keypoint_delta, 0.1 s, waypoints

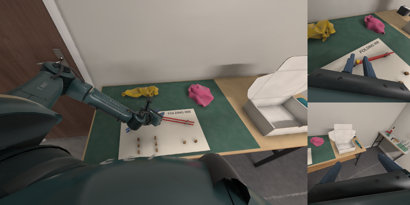R 602 65 -146, 46 48 75, 87 -43 -25, 110. L 34 545 410, 51 58 64, 78 0 -63, 26. Base. Head 24 48. Camera 633, 0 75 67, 100 0 0

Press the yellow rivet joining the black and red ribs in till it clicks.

R500500500 L470469484528500476473500521 B500500500
